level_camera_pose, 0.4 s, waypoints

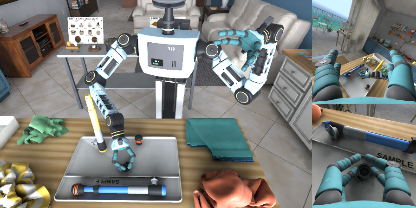R -144 731 478, 26 63 -73, -94 0 -33, 7, tips 19 -14 128, 19 9 127, -19 22 130, -19 -22 131. L 251 234 581, -80 7 -59, -57 -39 72, 112, tips 19 66 131, 19 -66 131, -19 -66 131, -19 66 131. Base. Camera 765, -1 61 79, 100 1 0
R464683370526563427406500467007t500500500i500500500m500500500r500500500 L563558395420507441443461572112t500500500i500500500m500500500r500500500 B500500500

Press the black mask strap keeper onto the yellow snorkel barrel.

R461646379521563425404500472006t500500501m500486495r500514496 L563558395420507440443461572112
